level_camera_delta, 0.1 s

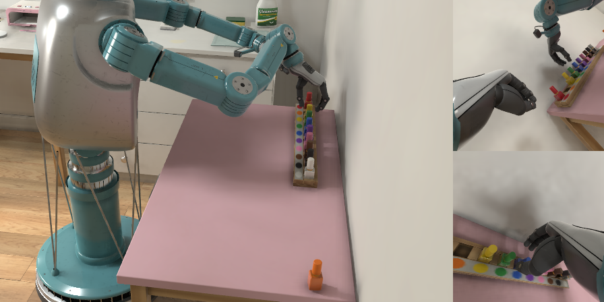R 276 693 1477, 2 100 -1, 88 -2 -47, 39, tips 15 20 125, 22 74 126, 4 74 125. L 234 697 1762, 51 71 -49, -51 71 49, 0, tips 14 -43 124, 21 -53 125, 4 -49 125. Base. Camera 1560, 1 51 86, 100 -3 0

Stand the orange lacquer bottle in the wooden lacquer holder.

R497491473500506500501t500500500i500500500m500500500 L500500500t499498499i499502499m500501500 B500500500
